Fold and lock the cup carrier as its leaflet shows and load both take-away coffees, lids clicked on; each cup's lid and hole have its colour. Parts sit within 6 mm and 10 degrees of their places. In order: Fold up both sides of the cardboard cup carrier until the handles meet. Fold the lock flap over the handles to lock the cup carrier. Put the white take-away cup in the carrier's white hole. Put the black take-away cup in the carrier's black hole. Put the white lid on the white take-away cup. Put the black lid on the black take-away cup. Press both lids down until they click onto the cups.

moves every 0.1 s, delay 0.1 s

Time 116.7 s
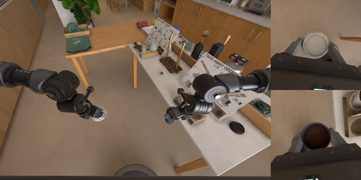C550 R550644325485593532591500542079e618560311 L449639324515593532590500457084e382555314 E500550

hold
hold
hold
hold
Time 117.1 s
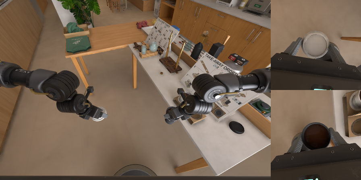C550 R550644325485593532591500542079e618560312 L449639323515593532590500457084e382555314 E500550

hold
B500500500
B501500495
B503500485
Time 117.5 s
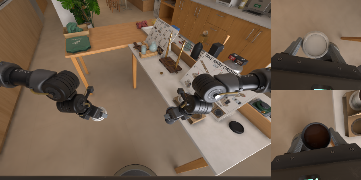C550 R550644325485593533591500542079e619560311 L449639324515593532590500457084e383555315 E500550

B506500472
R502500500 L502500501 B508500462
B510500454
B512499446
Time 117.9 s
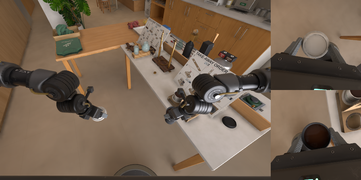C550 R550644325485593533591500542079e620560310 L449639324515593532590500457084e385555317 E500550

R501499499 B514499437
L501499500 B514499434
B515499430
B515499426
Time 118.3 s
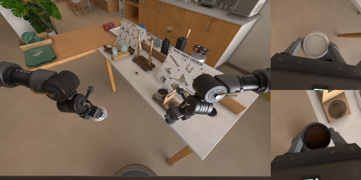C550 R551644325485593532591500542079e621560309 L450639324515593532590500457084e386555318 E500550

B515499424
L501500500 B515499428
B514499430
B513499436
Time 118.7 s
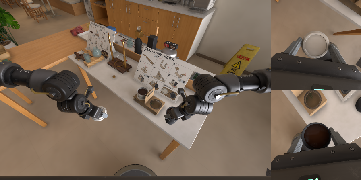C550 R550644325485593532591500542079e621560309 L450639324515593532590500457084e385555318 E500550

B511499443
B509499451
B507499461
R499498499 L499500498 B505499472
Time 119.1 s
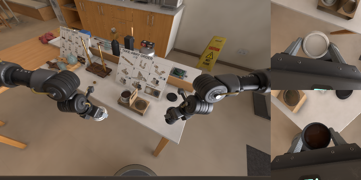C551 R550644325485593532591500542079e619560310 L450639324515593532590500457084e384555316 E500550

L498500498 B503499483
R497499500
L498499499
hold
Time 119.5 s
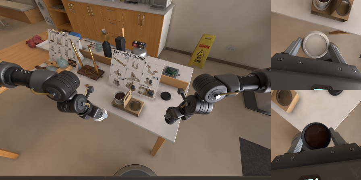C550 R550644325485593532591500542079e618560312 L449639323515593532590500457084e382555314 E500550

hold
hold
R501499500
hold
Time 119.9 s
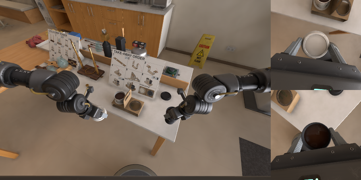C550 R550644325485593532591500542079e618560312 L449639324515593532590500457084e382555314 E500550

hold
R479501508500497500500 B500500500
R459502518500495500500
R449502522500494500500
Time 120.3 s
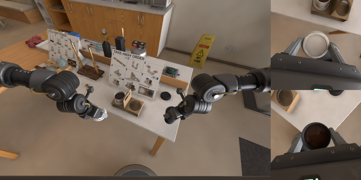C550 R544644328484593532590500544079e610561317 L449639324515593532590500457084e382555315 E500550

R448501522500494500500
R450500521500494500500
R451500521501494500500e455499516
R454505519501494500500
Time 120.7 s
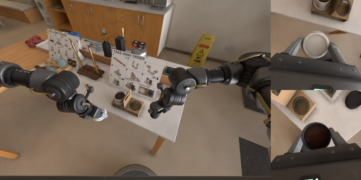C550 R523645337481594530585500552079e591562324 L449639323515593532590500457084e383555314 E500550

R459509517500495500500
R474507511
hold
hold
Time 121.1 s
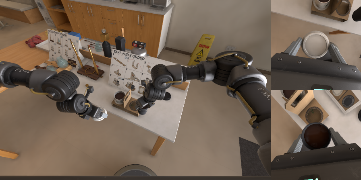C551 R509648343480594529582500557079e581565327 L450639323515593532590500457084e383555314 E500550

hold
R501499499
R498500502
R490501512501499500500
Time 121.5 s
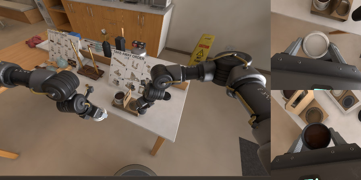C550 R508648344480593529582500557079e580565327 L449639324515593532590500457084e382555314 E500550

R483502523
R480502528
R480503528
R484509521
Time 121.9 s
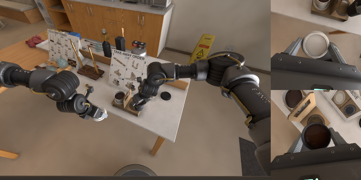C550 R502650353480593530582500557079e572566328 L449639323515593532590500457084e383555314 E500550

R490515513
R496519506
R500520502
R501519499
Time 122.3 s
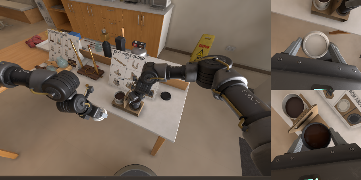C550 R498656358480593530582500557079e569570327 L449639323515593532590500457084e383555314 E500550

R500517499
R499515499
R500514500
R501508499
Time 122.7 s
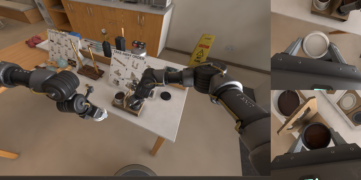C550 R498664359480593530582499557079e568575326 L449639323515593532590500457084e383555314 E500550

hold
R500499500
hold
R500500500500500500512
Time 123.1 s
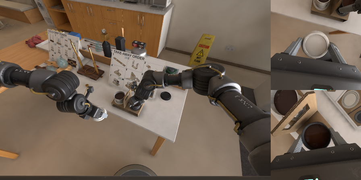C550 R498666359480593530582499557079e568577326 L449639324515593532590500457084e382555314 E500550

hold
hold
hold
R500497499
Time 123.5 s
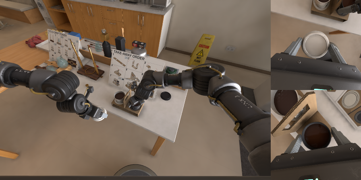C550 R498666359479593530582500557091e568577326 L449639324515593532590500457084e383555314 E500550

R501481498
R505464498500500500514
R519463500500499501500
R534473502e536478500
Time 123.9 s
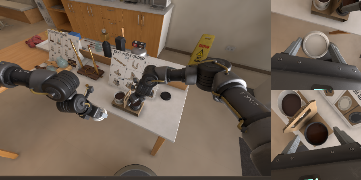C550 R501654358479593530582500558105e574569327 L449639324515593532590500457084e383555314 E500550

R548488505501498501500
R556500508501497501500
R558506510501497501500
R557507511501498501500
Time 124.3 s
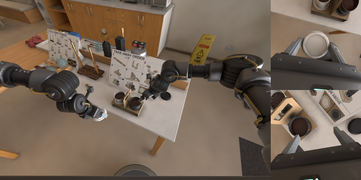C550 R520652361477592531580500560105e589566325 L449639324515593532590500457084e382555314 E500550

R556510515501498501500
R553513521501497501500
R549517527502497501500
R546521533e512506492
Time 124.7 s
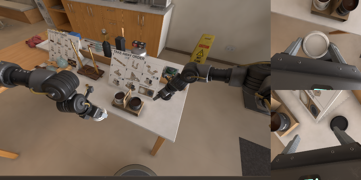C550 R546658370474591531577500564105e610569316 L449639324515593532590500457084e382555314 E500550

R542523536501498501500
R535525535501498501500
R520533526
R504536516501500500500
